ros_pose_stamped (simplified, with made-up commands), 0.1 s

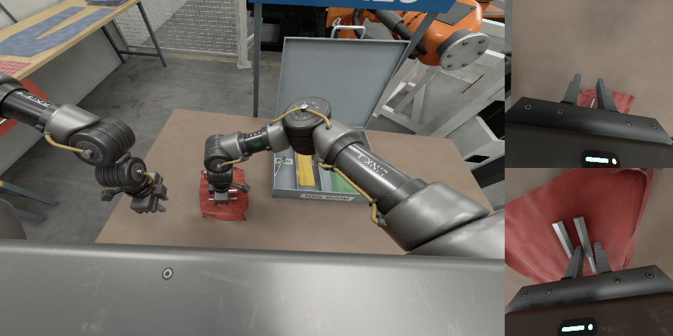R 377 131 837, -1 11 -99, -99 -10 0, 21. L 311 308 941, 0 -1 -100, 99 11 0, 29. Base. Head 2 58. Camera 119 3 1491, 53 2 -85, 4 -100 0
right_pose: {position: {x: 0.3774, y: 0.1315, z: 0.8367}, orientation: {x: -0.741, y: 0.670, z: 0.040, w: 0.036}}
right_gripper: {position: 0.0209}
left_pose: {position: {x: 0.3110, y: 0.3078, z: 0.9406}, orientation: {x: 0.667, y: 0.745, z: -0.002, w: 0.004}}
left_gripper: {position: 0.0290}
base: {forward: 0.0000, left: 0.0000, turn_left: 0.000}
head: {pan: 0.036, tilt: 1.013}

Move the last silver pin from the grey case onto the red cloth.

right_pose: {position: {x: 0.3775, y: 0.1317, z: 0.8465}, orientation: {x: -0.741, y: 0.670, z: 0.040, w: 0.036}}
left_pose: {position: {x: 0.3111, y: 0.3076, z: 0.9407}, orientation: {x: 0.667, y: 0.745, z: -0.002, w: 0.004}}
head: {pan: 0.038, tilt: 1.013}
